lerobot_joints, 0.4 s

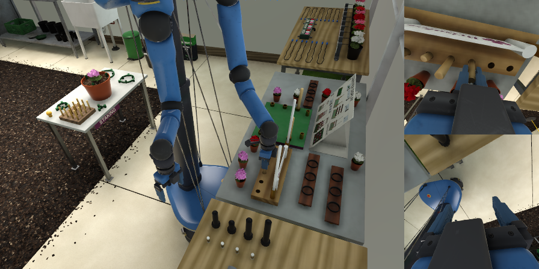R joints 52 -8 114 0 -105 -52, 266 -451 221, 0 0 -100, 0 -100 0, 94. L joints -32 17 59 0 -76 47, 452 -16 89, 0 0 -100, 26 -97 0, 18. Torso joints 833. Base. Camera 837 -858 1097, -51 55 -66, 78 62 -8
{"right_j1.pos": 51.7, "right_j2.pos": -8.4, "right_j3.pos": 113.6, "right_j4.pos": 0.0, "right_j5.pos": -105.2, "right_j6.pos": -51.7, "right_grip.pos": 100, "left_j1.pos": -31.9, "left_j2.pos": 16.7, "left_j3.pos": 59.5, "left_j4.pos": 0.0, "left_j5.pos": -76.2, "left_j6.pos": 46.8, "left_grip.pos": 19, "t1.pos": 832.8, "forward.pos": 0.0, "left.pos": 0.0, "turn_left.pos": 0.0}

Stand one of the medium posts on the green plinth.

{"right_j1.pos": 51.8, "right_j2.pos": -8.4, "right_j3.pos": 113.7, "right_j4.pos": 0.0, "right_j5.pos": -105.2, "right_j6.pos": -51.7, "right_grip.pos": 100, "left_j1.pos": -32.0, "left_j2.pos": 15.9, "left_j3.pos": 62.5, "left_j4.pos": 0.0, "left_j5.pos": -78.5, "left_j6.pos": 46.8, "left_grip.pos": 0, "t1.pos": 832.8, "forward.pos": 0.0, "left.pos": 0.1, "turn_left.pos": 0.0}
